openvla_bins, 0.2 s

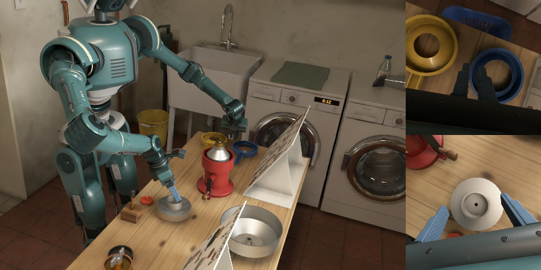R -100 191 1395, 35 77 53, 28 45 -85, 90. L 145 3 1848, 5 56 83, 97 18 -18, 15. Base. Camera 914, 7 -89 -46

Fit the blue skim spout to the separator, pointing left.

128 128 128 128 128 128 208 127 144 136 128 128 128 34 128 128 128
